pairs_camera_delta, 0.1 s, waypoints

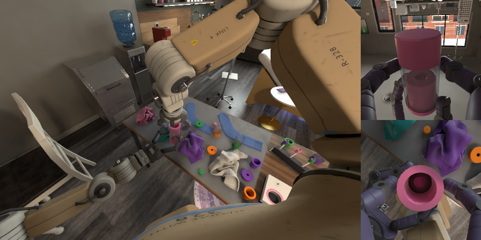R -22 33 502, 1 44 90, 100 5 -4, 55, tips 0 -36 146, 0 35 147. L -26 66 535, 74 -48 48, -67 -53 51, 42, tips 0 28 145, 0 -30 146. Base. Head -22 46. Camera 1511, 0 -69 -72

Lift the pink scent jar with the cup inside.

R: position x=+0 y=+0 z=+0 rotation rx=-0.1 ry=+0.5 rz=-0.3 grip=+7 thumb thumb_x=+0 thumb_y=-3 thumb_z=+0 index index_x=+0 index_y=+4 index_z=+0 | L: position x=-1 y=+0 z=+0 rotation rx=-0.1 ry=-0.1 rz=-0.1 grip=-14 thumb thumb_x=+0 thumb_y=-28 thumb_z=-11 index index_x=+0 index_y=+42 index_z=-18 | base forward=+0 left=-1 turn_left=+0.0 | head pan=+0.5 tilt=+0.1
